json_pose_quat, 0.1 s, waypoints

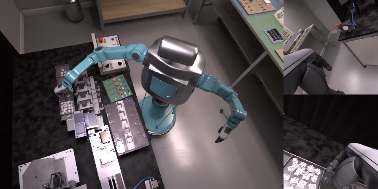R 496 -628 363, 18 11 -98, 51 -86 0, 2, tips 15 35 124, 16 59 125, 6 44 75. L 265 465 424, 0 0 -100, -100 -1 0, 39, tips 15 -10 124, 15 -84 125, 6 -44 74. Base. Camera 798 84 1634, -42 -15 -89, -45 89 6
{"right": {"position": [0.496, -0.628, 0.363], "rotation": [0.030, -0.959, -0.264, -0.101], "gripper": 0.002, "thumb": [0.015, 0.035, 0.124], "index": [0.016, 0.059, 0.125], "middle": [0.006, 0.044, 0.075]}, "left": {"position": [0.265, 0.465, 0.424], "rotation": [0.001, -0.710, 0.704, -0.002], "gripper": 0.039, "thumb": [0.015, -0.010, 0.124], "index": [0.015, -0.084, 0.125], "middle": [0.006, -0.044, 0.074]}, "base": [0.000, 0.000, 0.000]}

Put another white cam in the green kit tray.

{"right": {"position": [0.511, -0.615, 0.338], "rotation": [0.031, -0.958, -0.265, -0.101], "gripper": 0.001, "middle": [0.006, 0.043, 0.074]}, "left": {"position": [0.266, 0.465, 0.425], "rotation": [0.000, -0.710, 0.704, -0.001], "gripper": 0.038, "index": [0.015, -0.083, 0.125]}, "base": [0.000, 0.000, 0.001]}
